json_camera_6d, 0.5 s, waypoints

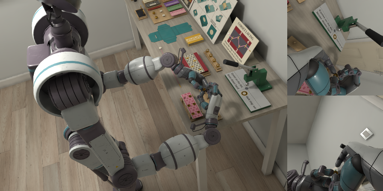R 305 -37 1553, -25 -67 70, 55 -69 -46, 12, tips 24 35 133, 26 81 135, 9 54 93. L 302 -25 1555, 27 67 -69, -79 -25 -56, 1, tips 24 -42 134, 27 -72 136, 9 -55 83. Base. Camera 1293, -17 -67 -72
{"right": {"position": [0.305, -0.037, 1.553], "rotation": [-0.796, -0.266, -0.544, 0.550, -0.694, -0.464], "gripper": 0.012, "thumb": [0.024, 0.035, 0.133], "index": [0.026, 0.081, 0.135], "middle": [0.009, 0.054, 0.093]}, "left": {"position": [0.302, -0.025, 1.555], "rotation": [0.545, -0.699, -0.463, -0.793, -0.249, -0.556], "gripper": 0.001, "thumb": [0.024, -0.042, 0.134], "index": [0.027, -0.072, 0.136], "middle": [0.009, -0.055, 0.083]}, "base": [0.000, 0.000, 0.000]}

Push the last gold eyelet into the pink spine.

{"right": {"position": [0.305, -0.037, 1.554], "rotation": [-0.796, -0.266, -0.544, 0.550, -0.695, -0.464], "gripper": 0.008, "thumb": [0.024, 0.035, 0.133], "index": [0.026, 0.072, 0.135], "middle": [0.008, 0.054, 0.093]}, "left": {"position": [0.302, -0.025, 1.555], "rotation": [0.545, -0.699, -0.463, -0.793, -0.249, -0.556], "gripper": 0.000, "thumb": [0.024, -0.044, 0.132], "index": [0.027, -0.069, 0.134], "middle": [0.009, -0.055, 0.083]}, "base": [0.000, 0.000, 0.000]}
